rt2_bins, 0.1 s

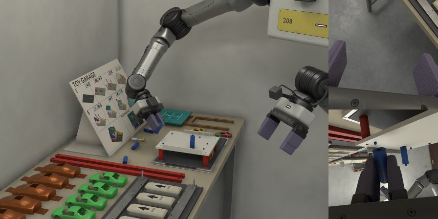R 374 -374 116, 0 75 -66, -100 1 0, 14. L 466 197 262, 54 -19 -82, -34 -94 0, 94. Base. Camera 1451 893 724, -62 -72 -31, -76 65 2

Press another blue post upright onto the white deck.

0 131 135 128 151 128 128 254 128 128 128 128 128 128 0 128 128 128
